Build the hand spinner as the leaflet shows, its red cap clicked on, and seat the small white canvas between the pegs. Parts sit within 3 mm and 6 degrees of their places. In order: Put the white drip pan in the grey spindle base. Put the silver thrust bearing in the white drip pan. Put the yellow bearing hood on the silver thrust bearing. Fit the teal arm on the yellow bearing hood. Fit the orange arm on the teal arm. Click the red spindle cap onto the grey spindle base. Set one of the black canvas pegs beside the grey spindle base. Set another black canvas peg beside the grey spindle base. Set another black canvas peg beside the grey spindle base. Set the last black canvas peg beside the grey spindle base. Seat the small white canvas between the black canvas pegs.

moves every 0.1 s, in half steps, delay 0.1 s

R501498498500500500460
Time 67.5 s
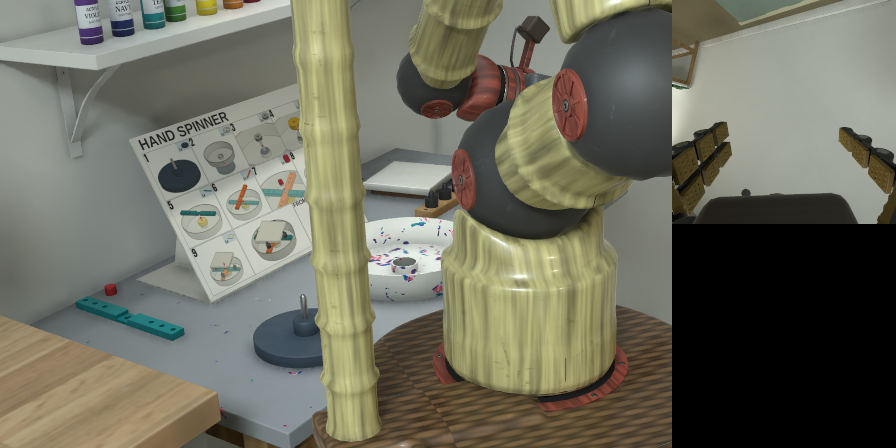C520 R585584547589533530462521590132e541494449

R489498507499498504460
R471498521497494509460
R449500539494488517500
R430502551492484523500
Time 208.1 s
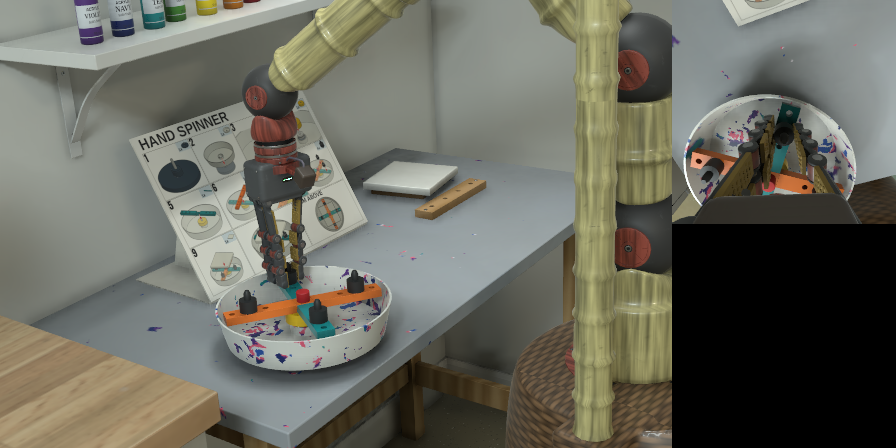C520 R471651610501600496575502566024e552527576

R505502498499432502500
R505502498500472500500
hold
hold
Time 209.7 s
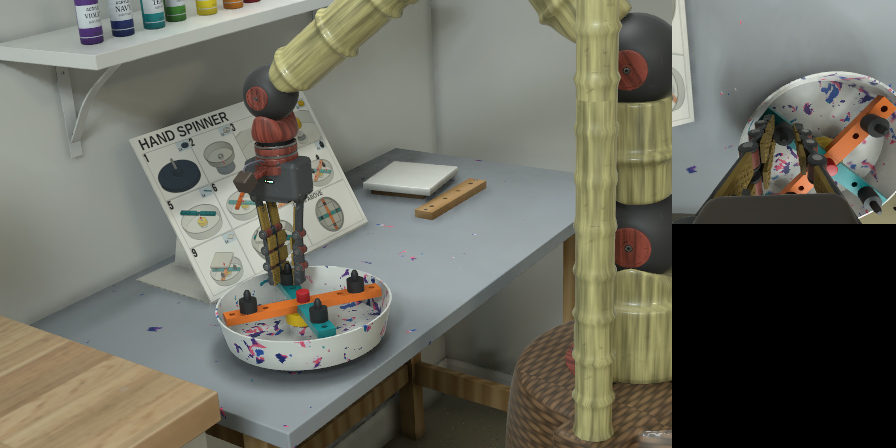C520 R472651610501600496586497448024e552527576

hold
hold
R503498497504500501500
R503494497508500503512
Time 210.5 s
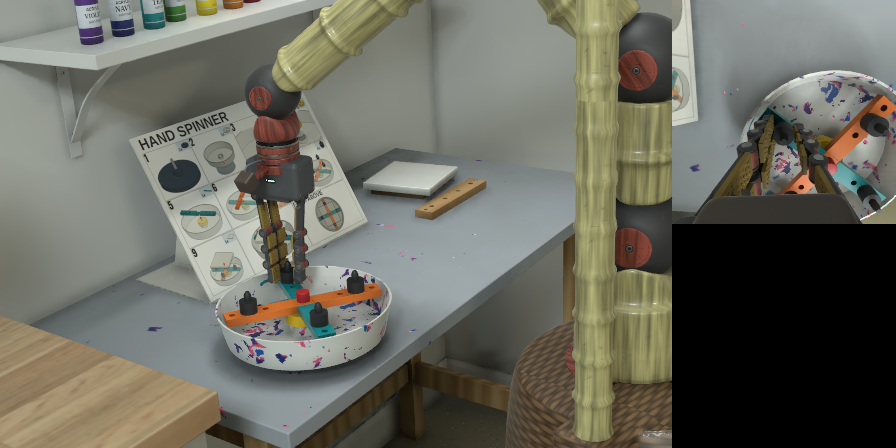C520 R472650609500600499586500448032e554527574

hold
hold
hold
R502474501
R504448501
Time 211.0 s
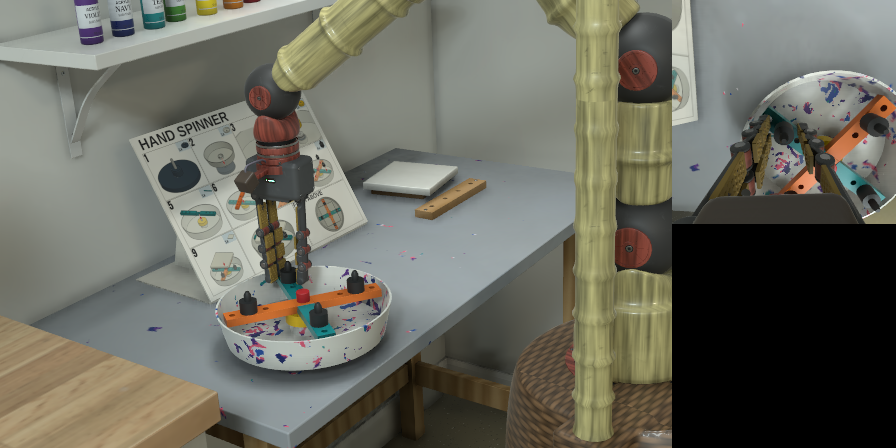C520 R472649609500600499586499448036e555526574

R506440507
R508454512
R507474511
Re490494503
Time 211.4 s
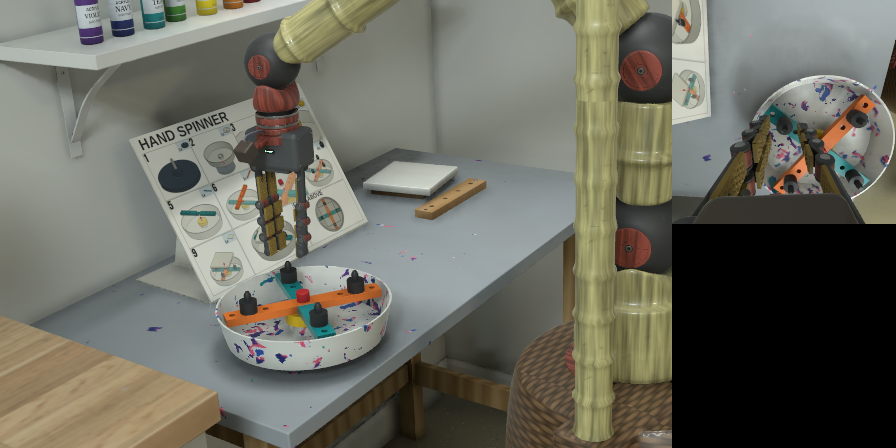C520 R473639611500600499586500448036e559524573

hold
hold
hold
R494498504502500505492
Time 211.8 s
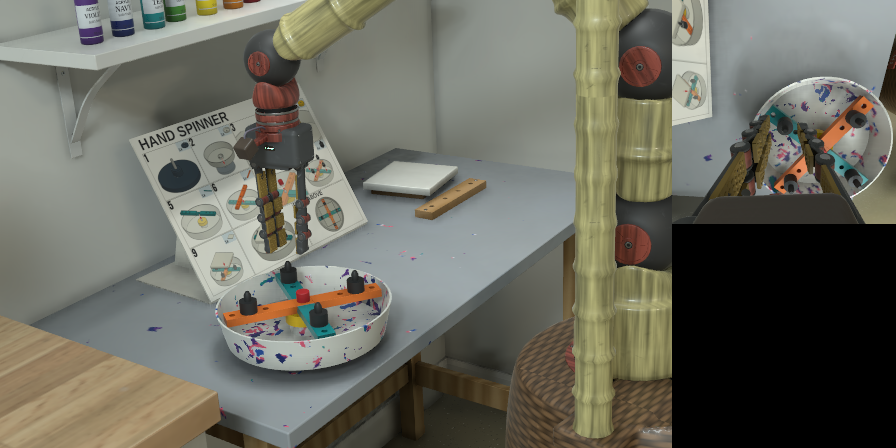C520 R473639611500600499586499448036e558523573

R479496516503504514500
R464494529504508525500
R451492541506510536500
R448492555508514541500
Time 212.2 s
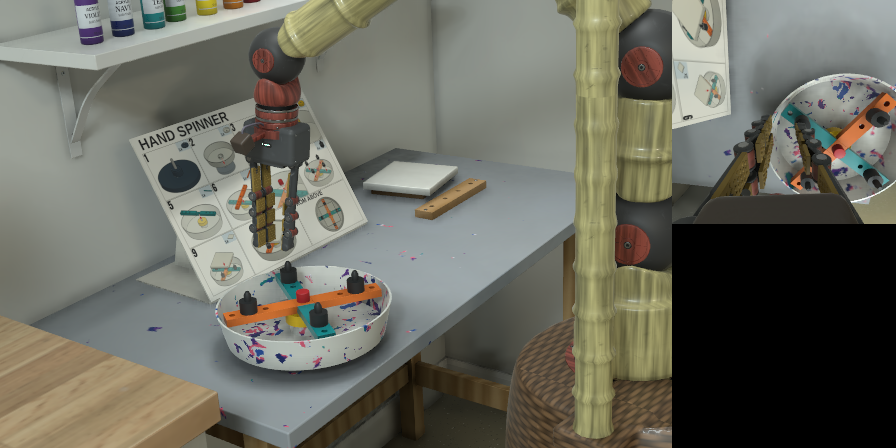C520 R465638617484599502582515445028e560523573

R452492566512518543500
R463492578514522543500
R476494587514526542500
R493498600516528538500
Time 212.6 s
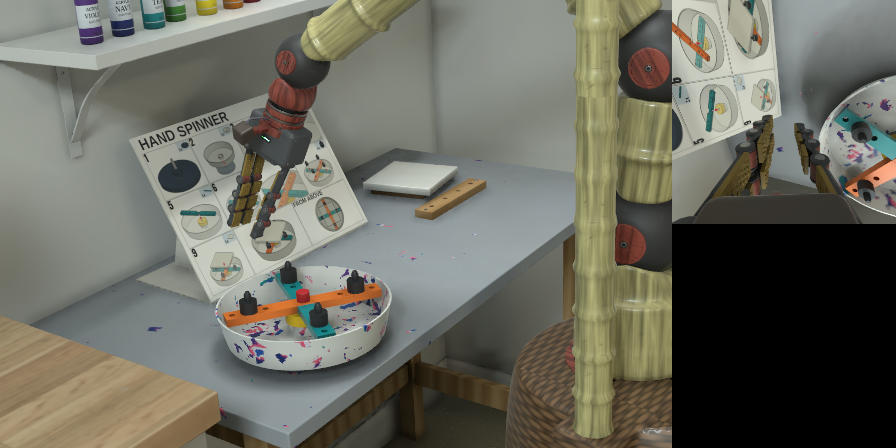C520 R456636633456589515564542436028e564524575

R510502606520532533500
R524502609521534529500
R535502607521532525500
R547506605520532520500
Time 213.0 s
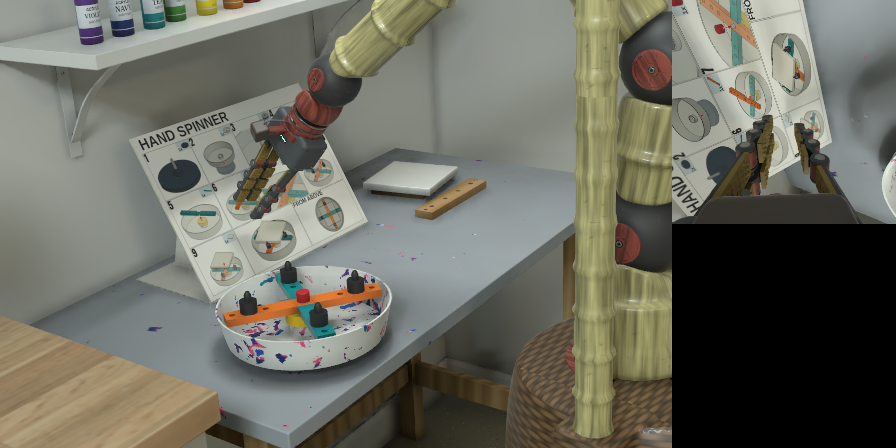C520 R459637655445575538537562431028e566526577

R556508602520532516500
R567512602520532510500
R582518607521536506500
R582518596519532505500
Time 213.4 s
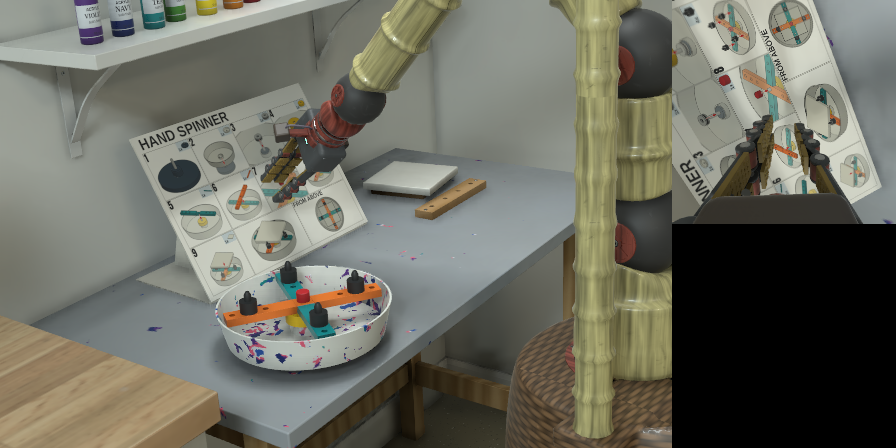C520 R471638676450563559516574434028e561522585

R579514585520530503500
R583518582519530501500
R584522578518530498500
R585524576518530496500
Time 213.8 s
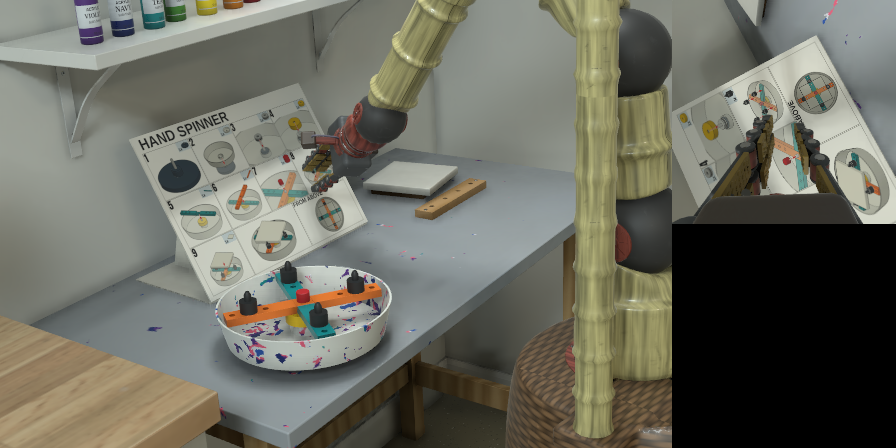C520 R487641694463554576502582443028e559525592

R586528572519530494500
R587532571518530492500
R583536569516528491500
R578546572517528489500
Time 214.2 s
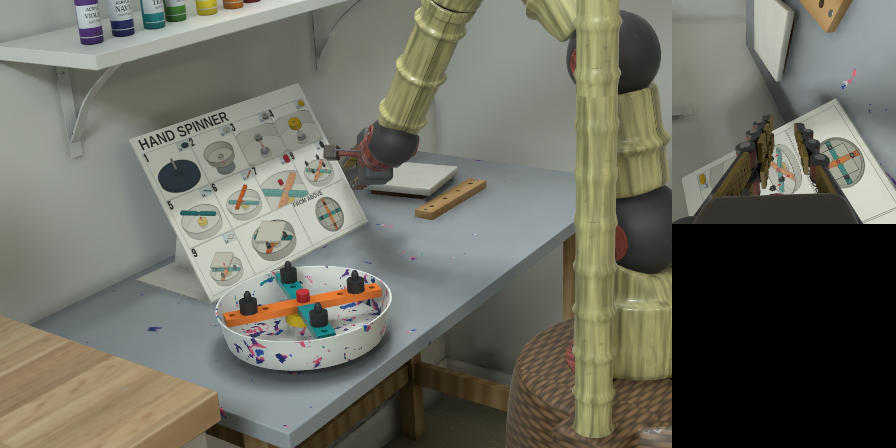C520 R504647709483545588496589454028e555532602

R572554571517526489500
R563558570517524489500
R553556569516522491500
R542552560514520492500
